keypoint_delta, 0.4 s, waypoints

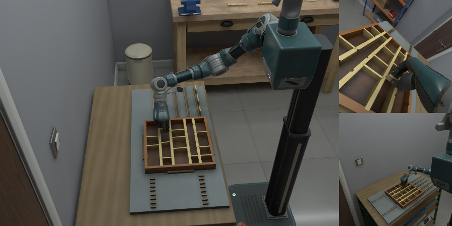R -51 1250 1309, -2 100 -6, 14 -5 -99, 1, tips 15 39 125, 23 55 125, 6 54 126, -10 43 56, -22 42 51. Base. Camera 2147, -1 66 75, 100 2 0

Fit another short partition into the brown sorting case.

R501520501501501495500501504t501518493i498492497m499490495r500500500l501499501 B500500500
